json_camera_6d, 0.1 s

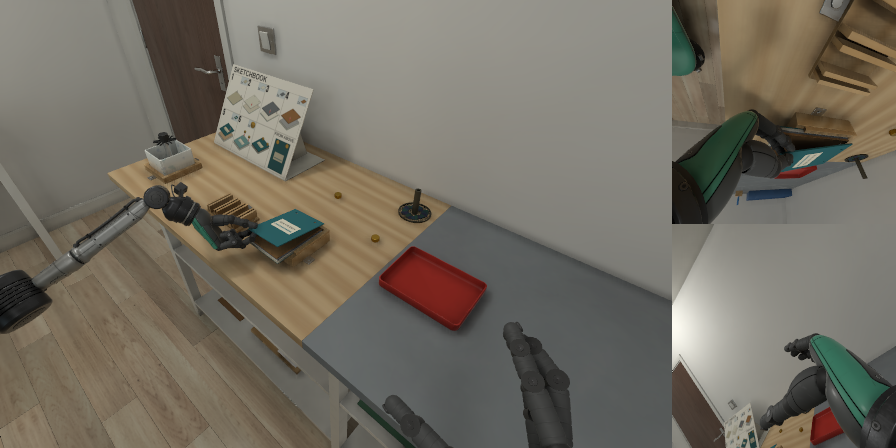R 102 126 300, -39 -66 64, 85 -52 -3, 96, tips 15 -12 123, 21 106 124, 4 106 125, -13 107 122, -28 104 102. L -205 11 879, 98 -9 17, -1 -91 -42, 0, tips 15 -40 124, 24 -52 125, 6 -54 125, -10 -43 56, -22 -42 51. Base. Camera 638, -1 -78 -63
{"right": {"position": [0.102, 0.126, 0.300], "rotation": [-0.352, -0.535, -0.768, 0.852, -0.523, -0.026], "gripper": 0.096, "thumb": [0.015, -0.012, 0.123], "index": [0.021, 0.106, 0.124], "middle": [0.004, 0.106, 0.125], "ring": [-0.013, 0.107, 0.122], "little": [-0.028, 0.104, 0.102]}, "left": {"position": [-0.205, 0.011, 0.879], "rotation": [-0.190, -0.415, 0.890, -0.008, -0.905, -0.424], "gripper": 0.000, "thumb": [0.015, -0.040, 0.124], "index": [0.024, -0.052, 0.125], "middle": [0.006, -0.054, 0.125], "ring": [-0.010, -0.043, 0.056], "little": [-0.022, -0.042, 0.051]}, "base": [0.000, 0.000, 0.000]}

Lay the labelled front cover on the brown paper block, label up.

{"right": {"position": [0.102, 0.126, 0.300], "rotation": [-0.353, -0.535, -0.768, 0.852, -0.523, -0.026], "gripper": 0.096, "thumb": [0.015, -0.012, 0.123], "index": [0.021, 0.106, 0.124], "middle": [0.004, 0.106, 0.125], "ring": [-0.013, 0.107, 0.122], "little": [-0.028, 0.104, 0.102]}, "left": {"position": [-0.206, 0.011, 0.879], "rotation": [-0.182, -0.416, 0.891, -0.005, -0.906, -0.424], "gripper": 0.000, "thumb": [0.018, -0.060, 0.116], "index": [0.022, -0.042, 0.122], "middle": [0.006, -0.047, 0.122], "ring": [-0.011, -0.043, 0.056], "little": [-0.021, -0.041, 0.051]}, "base": [0.000, 0.000, 0.000]}
